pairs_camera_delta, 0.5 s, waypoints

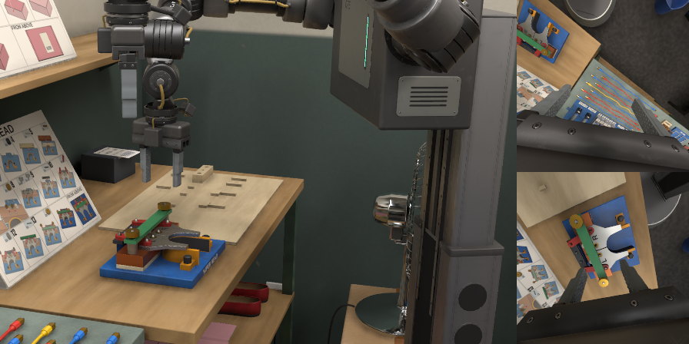R -200 13 1641, -3 96 28, 93 13 -34, 60. L -200 -109 1228, -3 96 28, 16 28 -95, 110. Base. Camera 665, 3 -96 -28

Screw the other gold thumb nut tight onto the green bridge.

done
